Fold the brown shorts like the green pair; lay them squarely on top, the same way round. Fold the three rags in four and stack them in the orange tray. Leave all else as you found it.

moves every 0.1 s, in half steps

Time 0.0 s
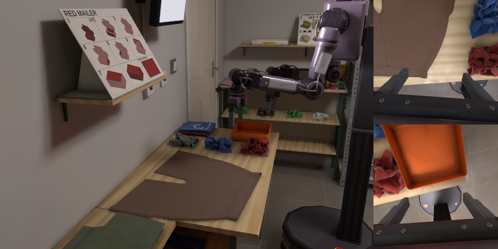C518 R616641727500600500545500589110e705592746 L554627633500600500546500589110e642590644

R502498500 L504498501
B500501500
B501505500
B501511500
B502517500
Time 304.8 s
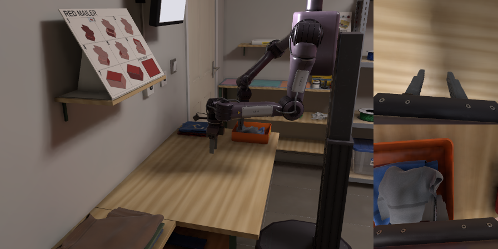C518 R575673742492600503405491529003e631559774 L526656620495600502530500595045e609602605

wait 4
R503498500
hold
R502498499
hold
hold
hold
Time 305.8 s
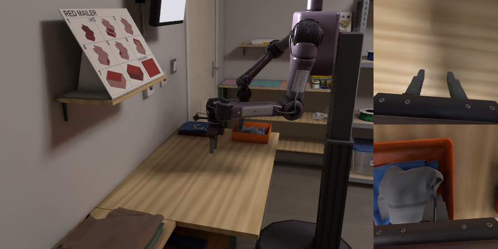C518 R575673742492600502405491529003e631558774 L526656620495600502530500595045e609602605

R506490498501500502500
R512480495503500503500
R516472494502502506500
R521464493501502507500
R525452492502500509500
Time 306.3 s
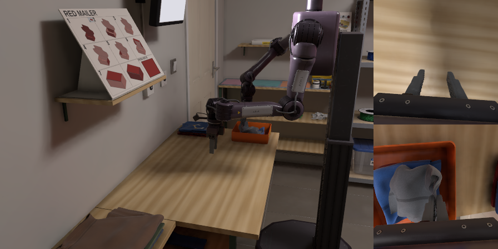C518 R578665741487599504406486530003e636555777 L526656620495600502530500595045e609602605

R526444491503500510500
R526436491504500507500
R525430490502500506500
R525430490502500506500
R524430488502500506500
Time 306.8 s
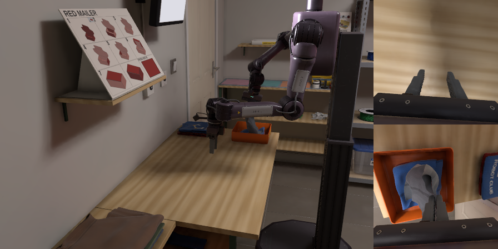C518 R585647738479598507407478529003e647547782 L526656620495600502530500595045e608602605

R520428483502500506500
R519430476502500506500
R512432464502500506500e493484504
R508440450501500504500e466494500
R504464442
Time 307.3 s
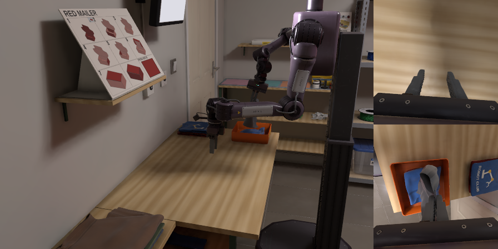C518 R589629729474596508408473529003e649541783 L526656620495600502530500595045e608602605

R500488440501500502500
R496496433
R497498424e400528466
R496500420e382514455
R492502418e375500443
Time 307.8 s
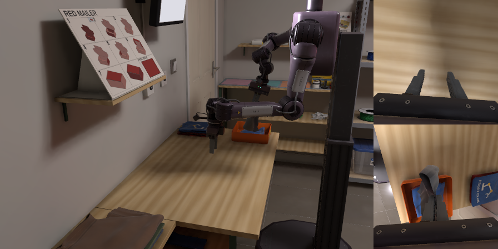C518 R587629709473596508408472528003e625548775 L526656620495600502530500595045e608602605

R492502418e377490430
R492500418e388484421
R493502423e402476415
R494506424e415472412
R494514427e429474414
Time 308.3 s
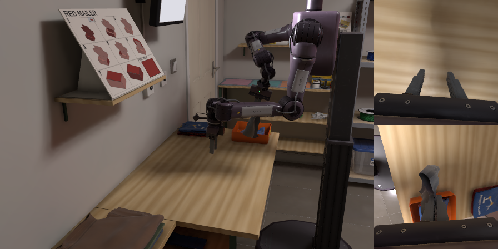C518 R584631687474596508408472529003e594543753 L526656619495600502530500595045e609602605

R495520431e443478415
R494520440e459484425
R495520450e478508445
R497516461e492524465
R500514474
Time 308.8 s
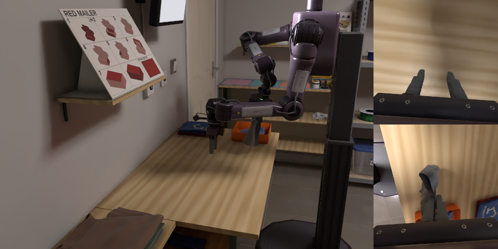C518 R583636674474596509408473529003e584543734 L526656619495600502530499595045e609602605

R499518486
R496526493
R492536496499500498500
R489546496
R485550497499500498500
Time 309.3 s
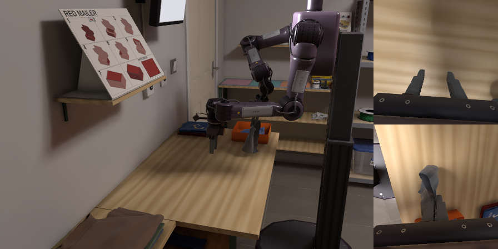C518 R580646671475596508408474529003e585548732 L526656619495600502530500595045e608602605

R482548500499500498500
R478546505499500496500
R475544508498500494500
R470542511498500494500e505508506
R467542514498500494500e503504503
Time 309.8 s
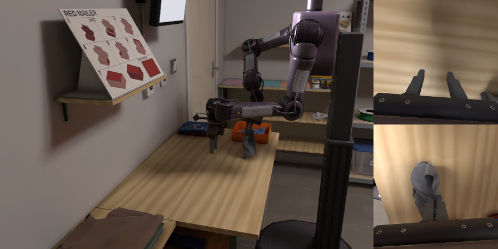C518 R573658673479598507407478529003e587553732 L526656619495600502530500595045e608602605

R463540515496500495500e503506500
R463538515498500494500
R462536513496500493500
R461534512496500493500
R462534513498500494500
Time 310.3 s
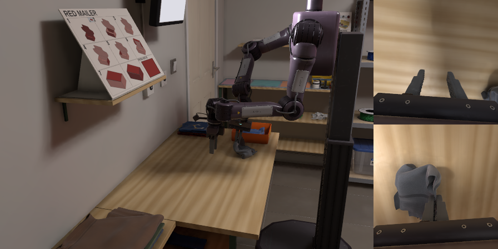C518 R560671677487599505405486529003e587556731 L526656619495600502530500595045e609602605

R462532513498500494500
R459528513498500494500
R457526514498500494500
R457520514498500494500
R457514514496500495500
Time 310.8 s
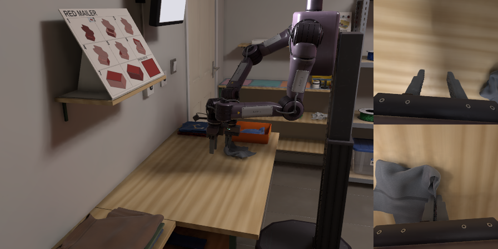C518 R548678680493600502405493529003e588560725 L526656619495600502530500595045e609602605

R462510513497500497500
R466508512500500497500
R471506511500500497500
R476504509499500498500
R482502507499500498500
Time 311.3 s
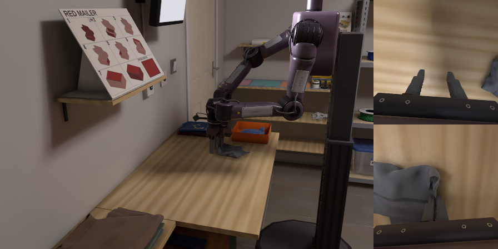C518 R539681683496600501404496529003e587562717 L526656619495600502530500595045e609602605

R488500507
R495498504
hold
hold
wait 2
R504500505
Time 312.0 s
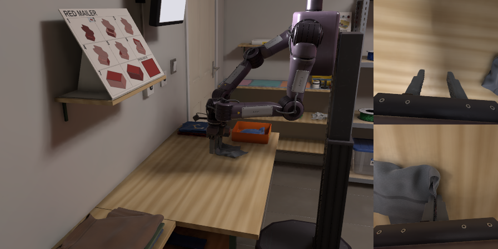C518 R538681684496600501404496529003e587563715 L526656619495600502530500595045e609602605

hold
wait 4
R504498502500500500519
R504496502500500500523
R503494503
R500492503 L504498502
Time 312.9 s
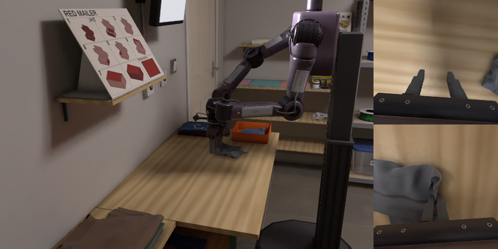C518 R538680684496600501404496529004e587562716 L526656619495600502530500595045e609602605

R500486503 L509500505500502500500
R503480503500500500503 L516500510499504498500
R504474505500500503500 L521502513499504498500
R505468506 L525504518499506498500
R505464512501502504500 L531504521499506498500
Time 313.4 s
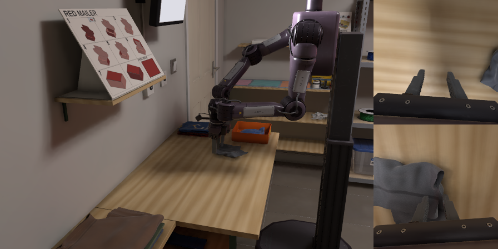C518 R538676685495600501405495529028e586559721 L529657621496600502532500595045e611602606

R507462515501500504504 L533506527499506498497
R511460520 L536508535499508498497
R516460526501500502500 L539506541500508500500
R519460536 L543508545500506500500
R524460545501500502504 L545508548500508500500
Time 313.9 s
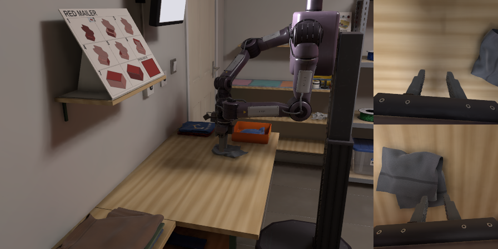C518 R540664691492600502405492530032e587551734 L540660632497600501539500592042e618603604

R530462553501500502500 L545508551499508498500
R531466557500500503500 L543508552500508497500
R530468558 L540508552502508499500
R530472555501500502503 L540510552500508500500
R529474554 L539512551500508500500
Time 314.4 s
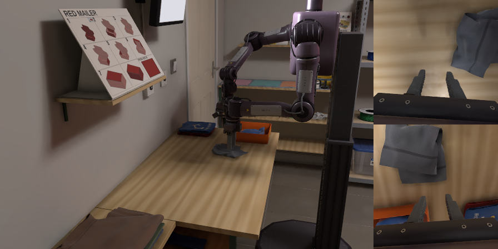C518 R547655705490599503405490529039e594543752 L550662645498600501546500589042e620603600

R528474552501500502500 L538514549500508500500
R528476552 L536516550500508500500
R527478555e534476542 L536518550500506500500
R527480555501500502500e536474540 L535520549500506500500
R525480555500500503503e539478538 L537522548499506498497
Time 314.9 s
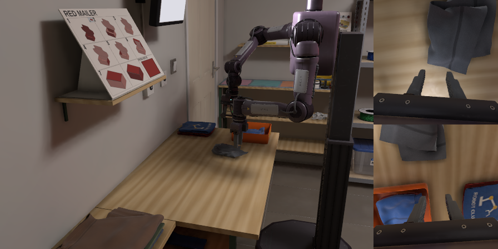C518 R556648722488599504405488529039e604537765 L561668661498600499552501585042e615602596

R525482552 L533522546499504498500
R522484549501500502500 L530522543500504500500
R521488545 L525520536500506500500
R517490540 L521518532
R515492534 L519516529500504500500
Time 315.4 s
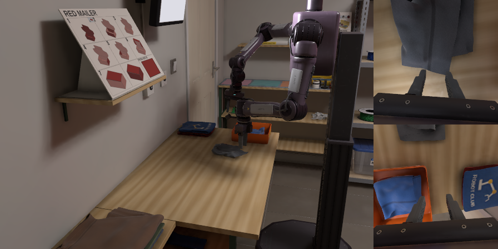C518 R561645735487599504405487529042e616533774 L568673671499600498556502583039e609602599

R514492527501500502500 L516514523
R511494520 L513510515
R506496513 L509506511500502500500
R502496506 L507502505
R503498500
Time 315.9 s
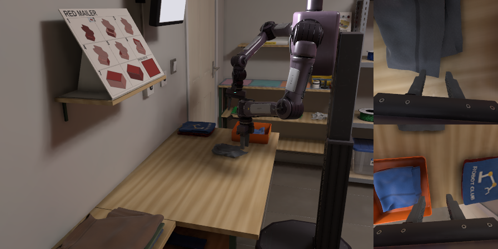C518 R563644741487599504405486529042e620532776 L572676677499600497558503582039e606601601

L500500497
hold
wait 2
R500498497 L502498496
R501498494
L502500496
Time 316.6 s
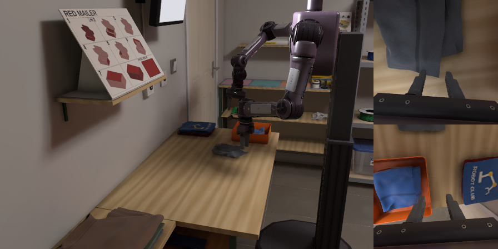C518 R564644741487599504405486529042e620532776 L572677677499600497558503582039e606601601

hold
R500498497
hold
L500502497
L500508497
L500514497
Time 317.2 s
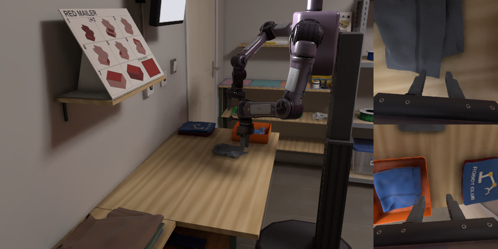C518 R563644741487599504405486529042e620532776 L572678677499600497558503582039e606601601

L499520498
L500520500
L500520497
L500516497
L500510497
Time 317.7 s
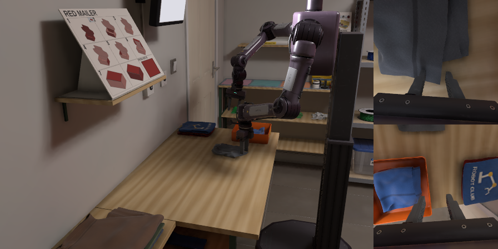C518 R563644741487599504405486529042e620532776 L571683677499600497558503581039e603601601

L502506499
hold
hold
hold
L502504496502500499495
L502504496502500499490
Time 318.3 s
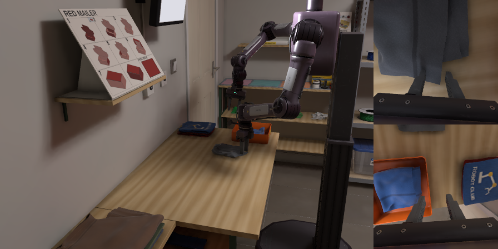C518 R563644741487599504405486529042e620532776 L571683677498600498558503582039e603601601

L499504493500500500500
L498506491500500500484
L497504490
L500504490500500500490
L501506492
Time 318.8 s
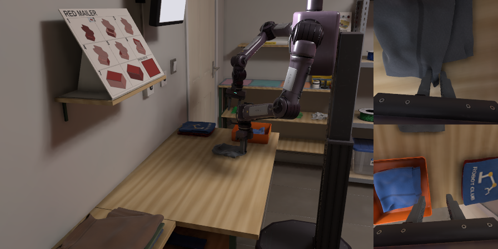C518 R563644741487599504405486529042e620532776 L570683675497600497558504582017e602601600

L501506492500500500494
L498504488497500500500
L500506490497500500496
L500504490498500501500
L500504490497500503495
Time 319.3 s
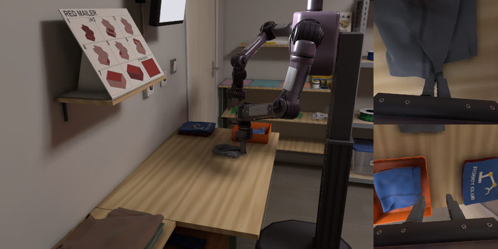C518 R563644741487599504405486529042e620532776 L569683674497600495558506582003e602601600

L500506490
L501506492497500503500
hold
hold
R499496496497500500500 L495496491500502500500
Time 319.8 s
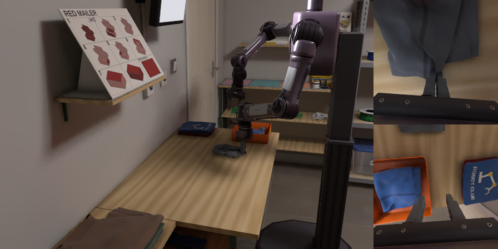C518 R563644741487599504405486529042e620532776 L569683674495600494558508581003e601600600

R499496493 L492486491501506502500
R499496493496500501500 L489474496504508502500
R500496490494500502500 L487468497504510502500
R500494490491500502500 L485460497504514502500
R498494488490500500500 L482454497505516503500e498498494
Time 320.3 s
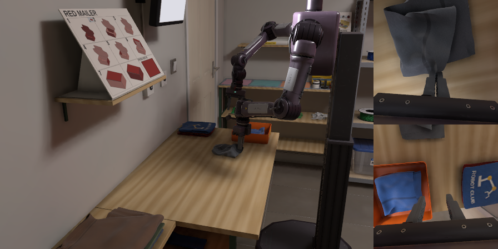C518 R563643739486599498406487530042e622532777 L565675673493600498566506575003e602601597

R495494488490498500500 L476450496507518505500
R494494487488498502500 L472446497507520505500
R494494484487500503500 L472442497504522507500
R496492483487500503500 L470438499500524510500
R495492481484498503500 L469438500497526513500
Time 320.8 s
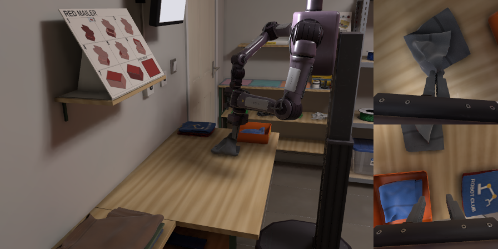C518 R561641735484598486405489530042e625532778 L557659673486599504580509560003e604601597

R495492481483498501500e504500502 L466438500496528514500
R495490481483500501500e504498502 L464438501497530513500
R492490481484500503500e504500502 L464440501496530511500
R492492481484498503500 L466440500496528514500e510504531
R496492483486498501500 L469444500497526513500e508502516
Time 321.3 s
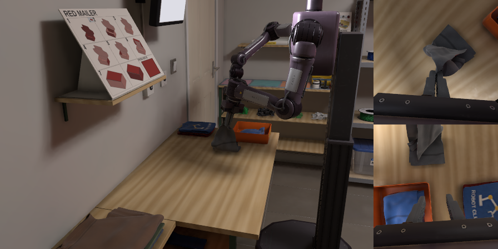C518 R558639731483594470405492531042e627533779 L547642673475597506591521535003e606601604

R498492488491500502500 L483464498498516507500e506502501
Le501502486
R502498496 L500498497e498502476
Le498500476
L500500497501500502500
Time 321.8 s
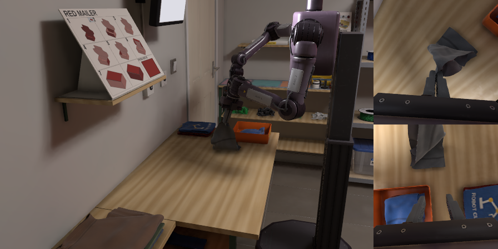C518 R558639730482593468405492531042e628533779 L545639674474596507592523531003e608602601

Le498500481
hold
L503498497e500500484
Le499498483
R501496494497500500500 L495486497500506503500
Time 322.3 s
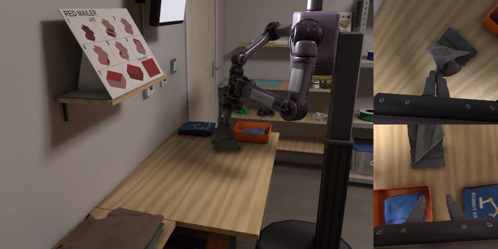C518 R558639730482593468405492531042e628533779 L545639674474596507592523531003e609602596

R497494487490498500500 L481460495498518510500
R493492482484498503500 L471438496497526513500
R493490482484500503500 L466430494496526514500
R493490482484500503500 L470428491494524515500e485498507
R495490481484498503500 L470424489494522515500e479496499
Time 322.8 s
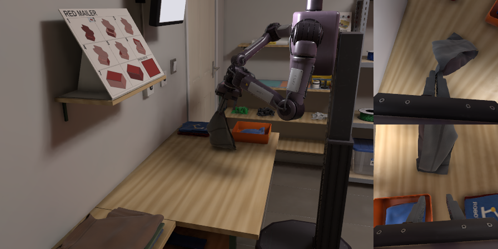C518 R556637726481587454405495531042e629534780 L537622672464593510593536508003e607601599

R493490479484498503500 L470424486494520515500e477496503
R493488482484500503500 L469424484496518517500e480498514
R494490484484500503503 L470426486496518517500e484498521
R496492485486498501500 L474428485496516514500e485496526
R496492485488498502500 L476434484495514512500
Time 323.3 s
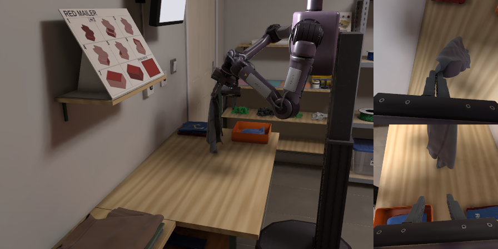C518 R554635722480579443405498530044e629536780 L529603669454588513588547492003e603601602

R496492485488500502500 L477440485495514512500
R499492486488500502500 L480444485496514511500
R498492488491500502500 L483450486496512508500
R498494491493500501500 L487456487498508507500
R498494491493500501500 L490462488498508507500
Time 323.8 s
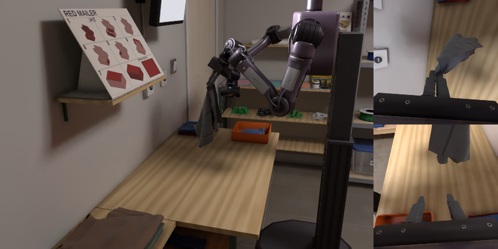C518 R553633719479573435405500530045e630538780 L523587666448584516581555479003e601600609

R498494491 L491468489498508507500
R499496493496500501500 L492474491499506506500
L495482491498502504500
R502498496 L499490496
hold
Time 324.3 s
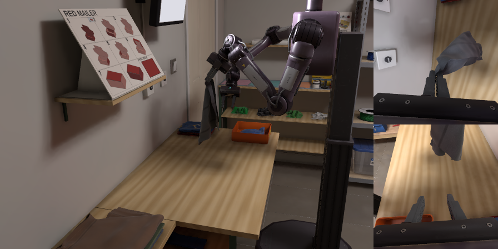C518 R552632718479571433405500530045e630538780 L521583665445582516578557476003e599599612

hold
hold
hold
hold
hold
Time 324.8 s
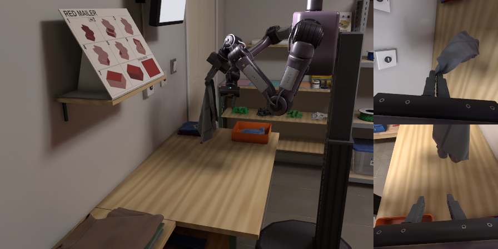C518 R552632718479571433405500530045e630538780 L521583665445582517578557476003e599599612

hold
hold
hold
hold
hold
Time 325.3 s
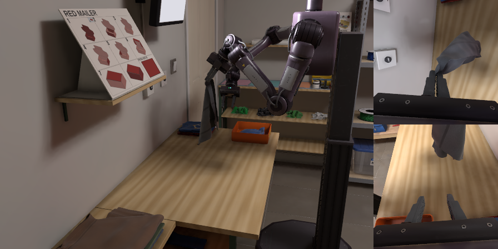C518 R552632718479571433405500530045e630538780 L521583665445582517578557476003e599599612

hold
hold
hold
hold
hold
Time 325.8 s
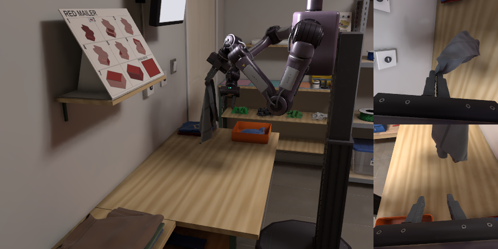C518 R552632718479571433405500530045e630538780 L521583665445582517578557476003e599599612

hold
hold
hold
hold
hold
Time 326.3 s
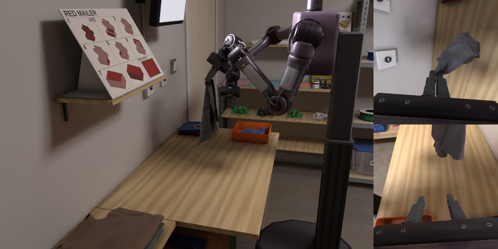C518 R552632718479571433405500530045e630538780 L521583665445582517578557476003e599599612

hold
hold
hold
hold
hold
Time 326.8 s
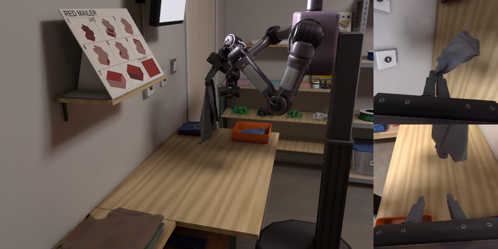C518 R552632718479571433405500530045e630538780 L521583665445582517578557476003e599599612

hold
hold
hold
hold
hold
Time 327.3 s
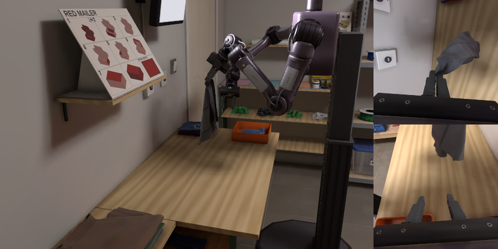C518 R552632718479571433405500530045e630538780 L521583665445582517578557476003e599599612

hold
hold
hold
hold
hold
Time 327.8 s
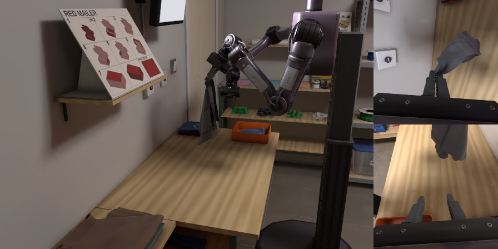C518 R552632718479571433405500530045e630538780 L521583665445582517578557476003e599599612

hold
hold
hold
hold
hold
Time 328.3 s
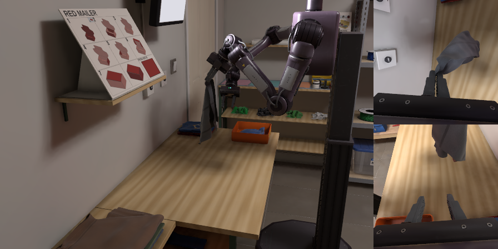C518 R552632718479571433405500530045e630538780 L521583665445582517578557476003e599599612

hold
hold
hold
hold
hold
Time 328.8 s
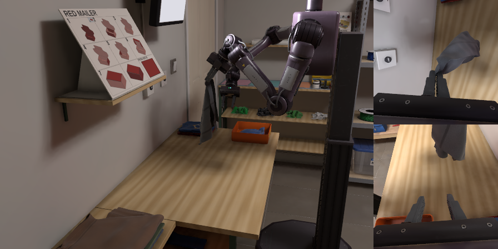C518 R552632718479571433405500530045e630538780 L521583665445582517578557476003e599599612

hold
hold
hold
hold
hold
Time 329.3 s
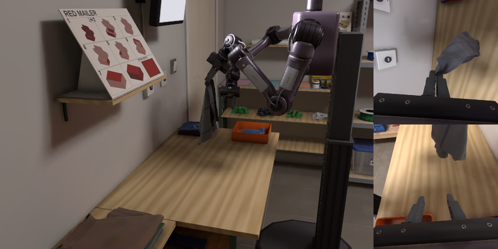C518 R552632718479571433405500530045e630538780 L521583665445582517578557476003e599599612

hold
hold
hold
hold
hold
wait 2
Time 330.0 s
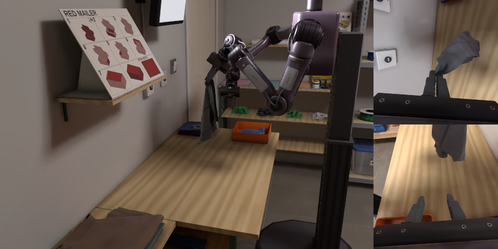C518 R552632718479571433405500530045e630538780 L521583665445582517578557476003e599599612

Le487498477
Le474496456
Le469494453
Le468492459
Le467488460
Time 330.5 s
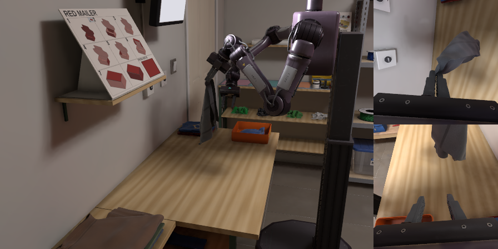C518 R552632718479571433405500530045e630538780 L521583665445582517578557476003e593598602

Le465484464
L503498497500502500500e463482468
Le463480471
Le461476475
L500500497e459474479
